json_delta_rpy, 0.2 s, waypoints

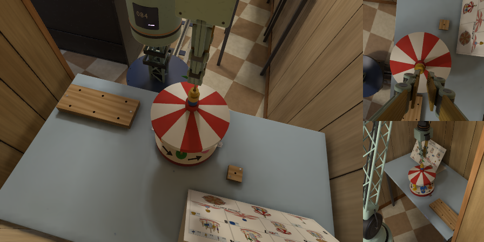R 667 338 378, -1 0 -100, 100 -2 -1, 17. Camera 994 367 733, -48 -8 -88, -25 97 5

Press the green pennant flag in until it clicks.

{"arm": {"position": {"x": -11.2, "y": 2.4, "z": 0.0}, "rotation": {"roll": 0.1, "pitch": -0.4, "yaw": 0.0}}}
